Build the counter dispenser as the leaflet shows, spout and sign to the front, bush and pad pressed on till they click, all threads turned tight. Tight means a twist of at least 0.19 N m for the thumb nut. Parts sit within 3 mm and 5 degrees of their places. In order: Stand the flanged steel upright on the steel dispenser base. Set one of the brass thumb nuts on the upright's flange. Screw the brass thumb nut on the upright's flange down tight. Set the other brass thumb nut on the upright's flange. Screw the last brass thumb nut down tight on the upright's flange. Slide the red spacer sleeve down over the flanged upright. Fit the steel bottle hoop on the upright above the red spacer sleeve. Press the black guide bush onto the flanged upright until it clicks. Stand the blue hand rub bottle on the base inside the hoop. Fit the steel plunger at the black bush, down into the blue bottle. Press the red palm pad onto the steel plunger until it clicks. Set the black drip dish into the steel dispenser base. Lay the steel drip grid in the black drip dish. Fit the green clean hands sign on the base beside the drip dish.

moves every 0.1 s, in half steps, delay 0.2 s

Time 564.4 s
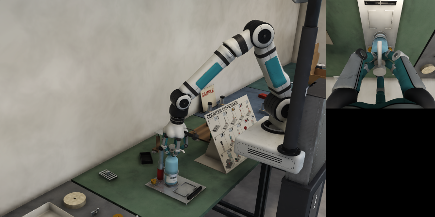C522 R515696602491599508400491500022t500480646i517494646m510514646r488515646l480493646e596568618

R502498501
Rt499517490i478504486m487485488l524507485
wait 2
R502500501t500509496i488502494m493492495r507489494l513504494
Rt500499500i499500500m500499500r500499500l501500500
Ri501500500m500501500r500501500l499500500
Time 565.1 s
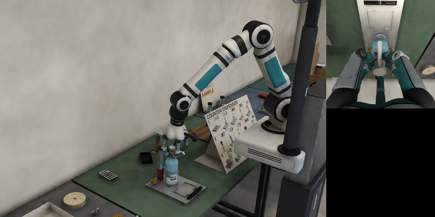C522 R515697602491599508400491500022t500480646i516494646m510514646r488515646l480493646e595569618

Rm500501499r500500499
Rt500500499i500500499m500501499r500500499l500500499
Rt500499499i501500499r500500499l500500499
Rt500498499i502499499m502502499r499502499l498499499
Rt500498500i502499500m501502500r498502500
Rm501501500r499501500
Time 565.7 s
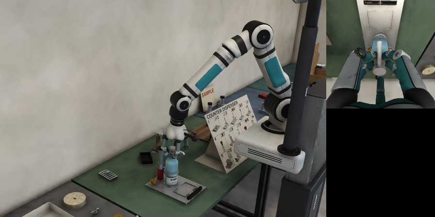C522 R515697603491599508400491500027t500477646i519494646m511516646r487517646l477492646e595569618

Rt500500501i502499500m501501500r499501500
Ri503499501m502502501l500500501
Rt500500501i503499500m502503501
Rt500499500r500501500
Ri501500500
hold
R502488501t500497500i503499500m502503500r498503500l497500500
R502464501t500493500i507498500m504506500r496506500l494498500
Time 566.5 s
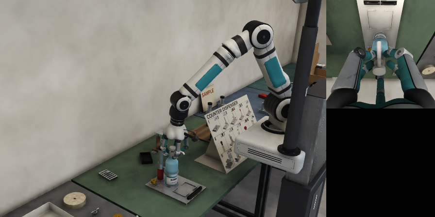C522 R515697602491599508400491500033t500475646i523492646m514520646r486520646l476492647e595569618

R502448501t500490500i509497500m506508500r494508501l491497500
R503448503t500489500i511497500m507509500r493509501l490497500
R502460507493504505500t500489500i511497500m507509500r493509500l489497500
R502478517486508511500t500489500i512496500m507510500r493510500l489496500
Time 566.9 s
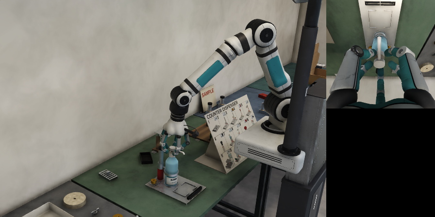C522 R515690602490599508400490500045t500469646i529490646m518525646r482525646l471490647e599567619

R502492532475518518500t500489500i511496500m507510500r493510500l488496500
R501496547464530525500t500489500i511496500m507510500r493510500l488496500
R500498557463536527500t500489500i511496500m507510500r493510500l489496500
R500500557467534522500t500489500i511496500m507509500r493510500l489496500
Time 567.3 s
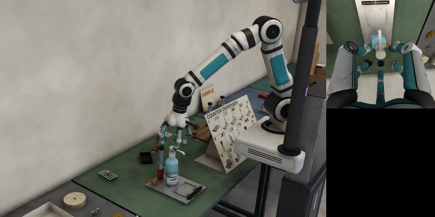C522 R514685605483599498402483508073t500455647i542486647m526536646r474536647l458486647e606564623

R500500554471532520500t500489500i512496500m507509500r493510500l489496500
R498502553472532519500t500492500m505507500l491497500
R499504556472532516500t500495500r497504500
R496504559473532514500
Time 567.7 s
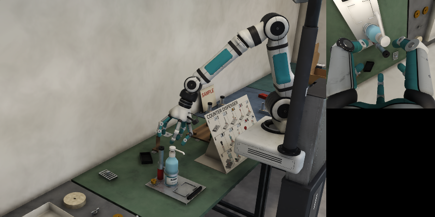C522 R514684617464591481412473538101t500441647i555482647m534547647r466547647l445482647e614562628

R498504563473536514500
R497508577469544513500i501500500
R494510590464552512500
R491514603463562504500
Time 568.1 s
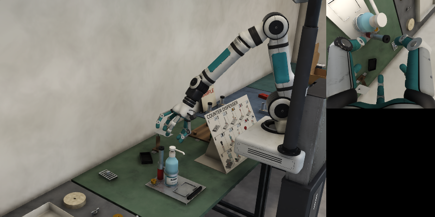C522 R512684629448582474427474564111t500436647i560480647m537551647r463551647l440480647e615561632

R489516612461570494500
R489516599467564486500
R489514576477550481500
R490512559482542478500
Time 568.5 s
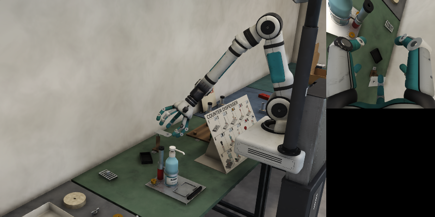C522 R510687651436574479464495593111t500436647i560480647m537551647r463551647l439480647e611563638

R492512551485538477500
R493510541490534477500
R495510532490530477500
R493510531490528477500
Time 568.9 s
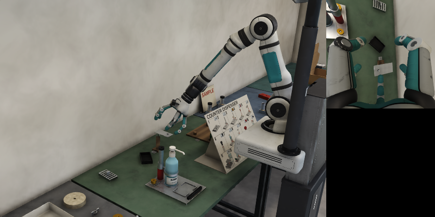C522 R508690665442580488497513599111t500436647i560480647m537551647r463551647l439480647e606565642

R496510530492528475500
R496510527496528473500
R495510525496526473500
R495510525494526472500
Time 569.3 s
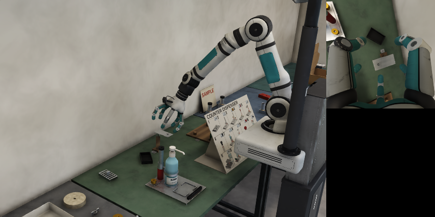C522 R507692672455589493520518596111t500436647i560480647m537551647r463551647l439480647e602567644

R495512525495532465500
R494512526497538459500
R494512523502534460500
R496512517502526466500
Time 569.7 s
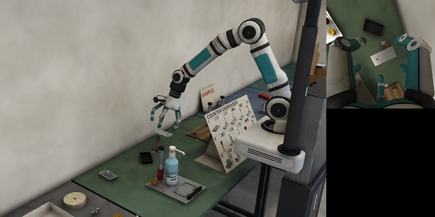C522 R506694678475597497543514589111t500436647i560480647m537551647r463551647l439480647e594571646

R499516507502516478500
R500522503500506490500
R503520500
hold
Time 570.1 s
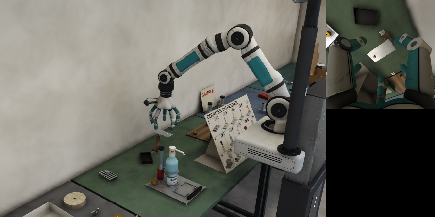C522 R506697682499600500562500579111t500436647i561480647m537551647r463551647l439480647e584577649

hold
hold
hold
R499520502
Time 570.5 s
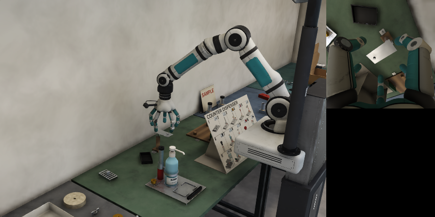C522 R506700681500600500562500578111t500436647i561480647m537551647r463551647l439480647e583579649

R497540503500498500500
R499550502
R502548501
R503544500
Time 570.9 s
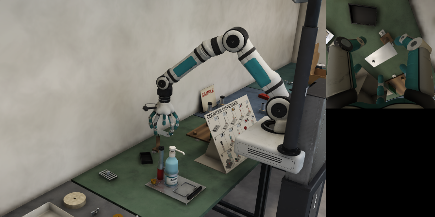C522 R505705682501600500561500579111t500436647i561480647m537551647r463551647l439480647e580581650

R502534501
R503520500
hold
hold
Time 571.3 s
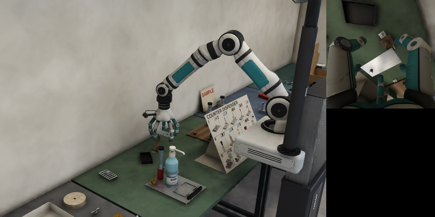C522 R505713682501600500561500579111t500436647i561480647m537551647r463551647l439480647e576584652

hold
Rt500504500i497501500m498497500r502498500l503501500
Rt500505500i495502500m497496500r503496500l504502500
Rt500505500m497496500
Rt500504500i495502500m497496500r503496500l504502500
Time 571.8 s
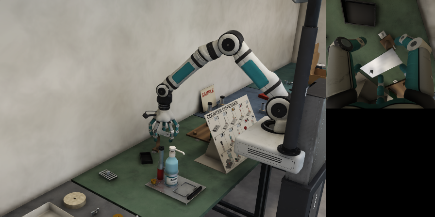C522 R505714682501600500561500579108t500438647i559481647m536550647r464550647l441480647e576585652

Rt500504500i495502500m497496500r503496500l504501500
Rt500505500i495501500m497496500r503496500l505501500
Rt500505500i495501500m497496500r503496500l505501500
Rt500505500i495501500m497496500r503496500l505502500
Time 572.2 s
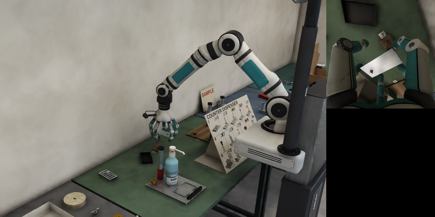C522 R505714682501600500561500579097t500443647i553483647m533545647r467546647l445482647e576585652

Rt500505500i495502500m497496500r503496500l505502500
Rt500505500i495502500m497496500r503496500l505502500
Rt500505500i495502500m497496500r503496500l505502500
Rt500505500i495502500m497496500r503495500l505502500
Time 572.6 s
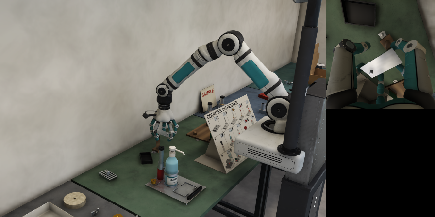C522 R505714682501600500561500579085t500450647i548484647m530541647r470541647l451484647e576585652

Rt500505500i495502500m497496500r503495500l505502500
Rt500505500i495502500m497496500r503495500l505502500
Rt500505500i495502500m497496500r503495500l506502500
Rt500505500i499500500m497496500r504495500l501500500
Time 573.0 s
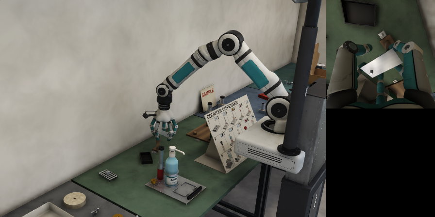C522 R505714682501600500561500579073t500456647i542486647m526536647r474536647l456486647e576585652

Rt500505500m497496500r504495500
Rt500505500m497496500r504495500
Rt500505500m497496500r504495500
Rt500505500m497496500r504495500
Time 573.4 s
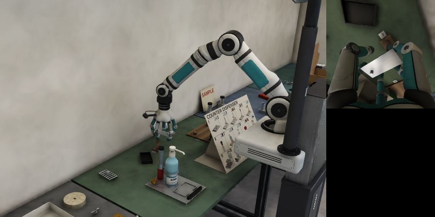C522 R505714682501600500561500579060t500462647i541487647m523532647r478530647l457487647e576585652

Rt500505500m497496500r504495500
Rt500505500m497496500r504495500
Rt500505500m497496500r504495500
Rt500505500m497496500r504495500
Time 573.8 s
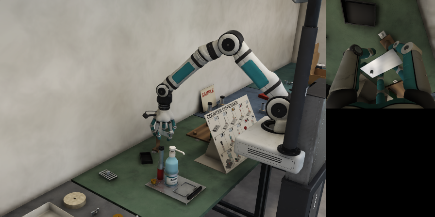C522 R505714682501600500561500579047t500469647i541487647m519527647r482524647l457487647e576585652

Rt500505500m497496500r504495500
Rt500505500m497496500r504495500
Rt500505500m497496500r501498499
Rt500505500m497496500
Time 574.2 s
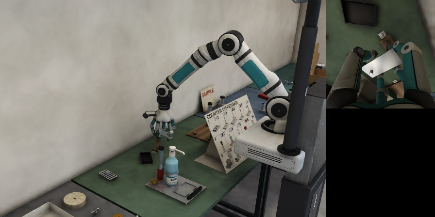C522 R505714682501600500561500579035t500475647i541487647m516522647r487519648l457486647e576585652

Rt500500499m497496500
Rt500499500m497496500
Rt500502499i498500499m499499499r501498499l502500499
Rt500507498i493502498m497496497r503495497l507502498
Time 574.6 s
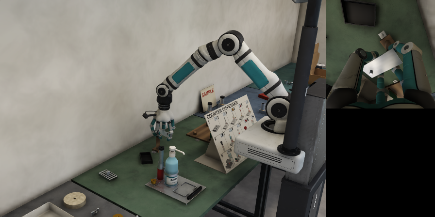C522 R505714682501600500561500579029t500478647i541487647m513518647r487519647l457486647e576585652

Rt500510496i488504497m495492495r506490495l513504497
Rt500510495i486504496m493490494r508489494l514504496
Ri490503497r506491495l510503497
Rm497493497r504493497l507502498
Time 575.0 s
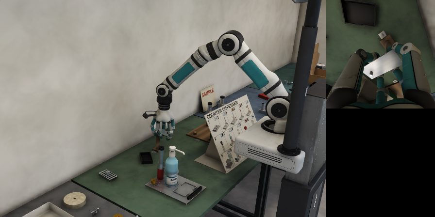C522 R505714682501600500561500579019t500482645i536488645m510514644r490514644l464488645e576585652

Rm499495498r501494497
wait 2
R502474501
R502446501
R503424500
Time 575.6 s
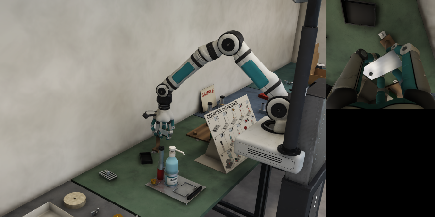C522 R505714682501600500561500579015t500484644i534489644m508513643r492513643l465489645e576585652

R501420498
R501434498m500495498r500495498l507501498
R502456494
R505472475
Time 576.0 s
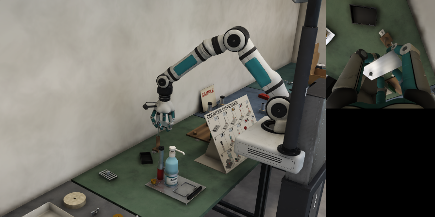C522 R505700682500600500561500579015t500484644i534489644m508513643r492512643l465489645e582579650

R508474449
R510470421i491501498r500495499
R510464399500498500500
R511458385
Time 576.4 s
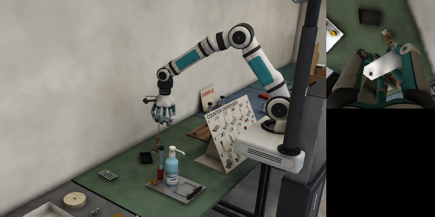C522 R506692676500600500561500579015t500484644i534489644m508512643r492512643l465489644e586575646

R510456380
R510456380t500506498m501495499r501495498
R509454378
R507452380
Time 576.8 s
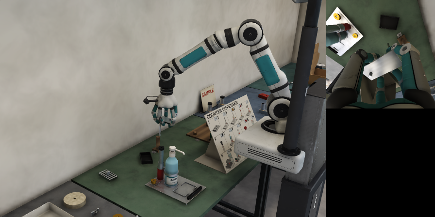C522 R507683653500600501561499580015t500484644i534489644m508512643r491513644l465489644e594569636

R507454380
R507456387t500507497l508500499
R505458396
R504468419
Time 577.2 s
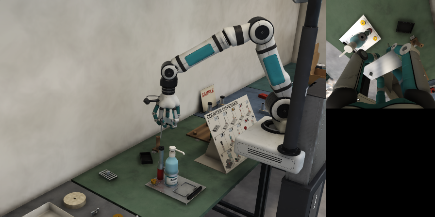C522 R509673627500600501561499580016t500484645i534489645m509513644r491513644l465489644e600566628

R503480443
R501500470
R502518488
R503518500
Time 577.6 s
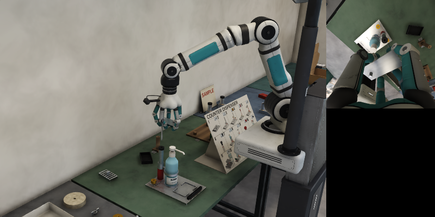C522 R509666608500600501561499580016t500484645i534489645m509513644r491513644l465489645e602565623

hold
R502500501499498502500
R502500501
R502500501500500500500
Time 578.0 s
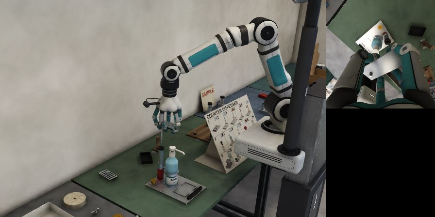C522 R509669607501600500561499579016t500484645i534489645m509513644r491513644l465489645e601566623

hold
hold
R503500503
R503504503t500506496m501495498r500496498l509500497
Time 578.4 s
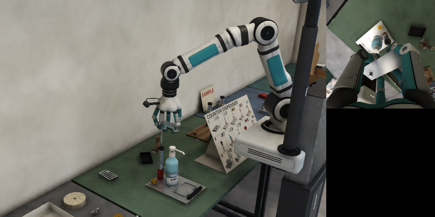C522 R509669607500600500560500580016t500484645i534489645m509513644r491513644l465489645e601566623

R503508503
R503512503
R502512504t500506497i490501497r500496499l508500498
R502512504498502499500
R503510503
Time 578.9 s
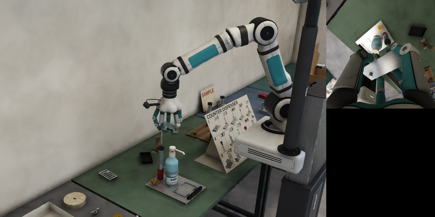C522 R510671607500600500560500580015t500484644i534489645m509513644r491513644l466489644e601566623

R503510503
R503508503
R503508503
R502510501
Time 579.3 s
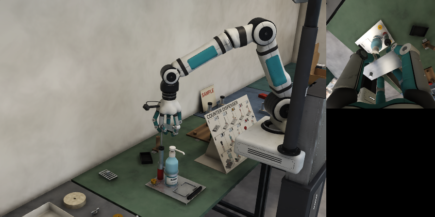C522 R510673607501600500561500579016t500484644i534489644m509513644r491513644l466489644e600566623

R502512501
R502512501
R502508501
hold
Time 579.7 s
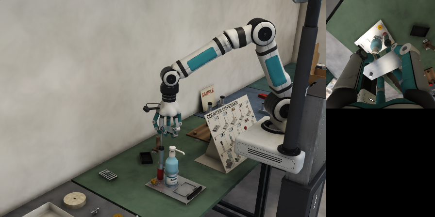C522 R510675607501600500561500579016t500484644i534489644m509513644r491513644l466489644e599567622

hold
hold
R503518503
R503538503
R502542501
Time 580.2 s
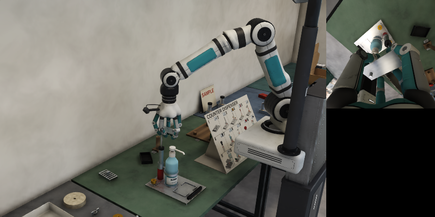C522 R510676607501600500561500579016t500484644i534489644m509513644r491513644l466489644e598567622

R503534500
R503528500
R503522503
R502512501
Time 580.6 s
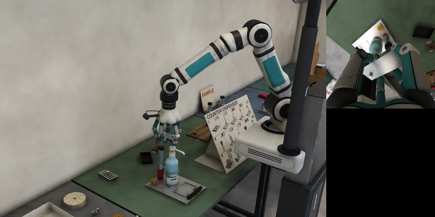C522 R510684607501600500561500579016t500484644i534489644m509513644r491513644l466489644e595569622

hold
Rm500496499r501495498
hold
Rt500504498i493501498m500497499r500496498l506500498
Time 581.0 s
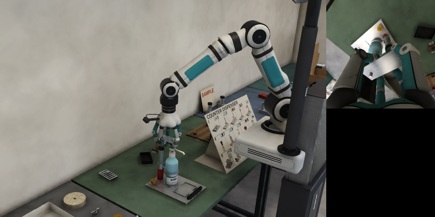C522 R510687607501600500561500579016t500484644i534489644m510512644r491513644l466489644e593569622

Rt500501500i497500500m500499500r500499500l502500500
Rt500499500i500500501m500500499r500501500l500500501
Ri501500500m501500500r499501500l499500500
Rm501500500
Rt500500499i500500499m501501500r499501500
Rt500497500i502499500m503502500r497502500l498499500
Rt500489501i507497501m507509501r493509501l493497501
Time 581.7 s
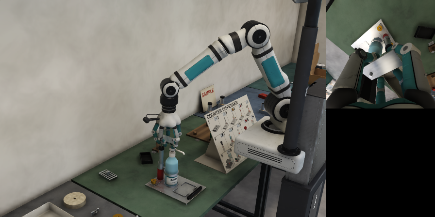C522 R510687607501600500561500579019t500482644i536489645m510514644r491515644l463489645e593569622

Rt500479502i513495502m512515502r488514502l487495502
Rt500481502i518494501m512516502r488516502l482493501
Rt500485501i520493500m510514501r489514501l480493500
Rt500489501i520493499m508512501r491512501l480493499
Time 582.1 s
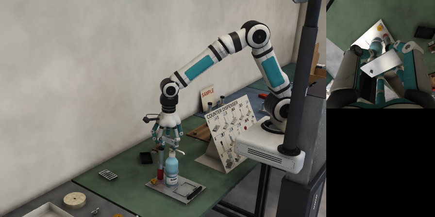C522 R510687607501600500561500579047t500467646i545485646m518525646r482524646l454485646e593569622

Rt500491500i511497499m506508500r494508500l490497499
Ri500501500l501500500
Ri493502501l507502501
R503496503i493502501r499501500l507503501
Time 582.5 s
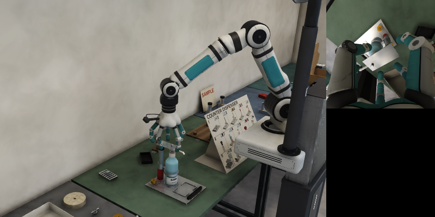C522 R510687607501600500561500579078t500452646i565479646m528538647r472538647l435479646e594569622

R503490503i494502500m500501500l505502500
R502486501l504502500
R502486501i496501500l503501500
Ri497501500l503501500
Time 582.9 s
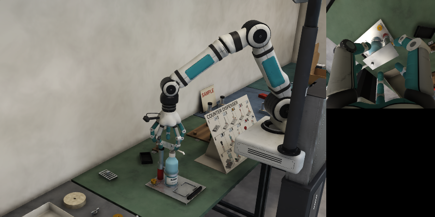C522 R510685608501600500561500579082t500451646i557481646m529539646r471539646l443481646e594569622

Ri497501500l503501500
R502500501i497501500l503501500
Ri497501500l503501500
Ri497501500l503501500
Ri497501500l503501500
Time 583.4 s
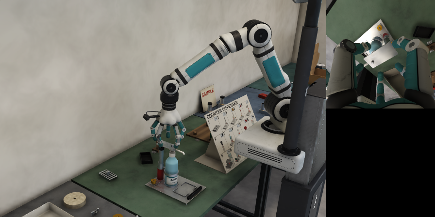C522 R510684608501600500561500579082t500451646i553483646m528540646r471539646l447483646e595568622

R502498501499500502500t500501500i499500500m499499500r501499500l501500500
R504490508496500505500t500504500i496501500m497496500r503496500l504501500
R508482519495500509500t500508500i493502500m495493500r505493500l507502500
R516482547490500515500t500510500i490503500m494491500r506492500l510503500
R523486576487500523500t500511500i489504500m493491500r507491500l511504500
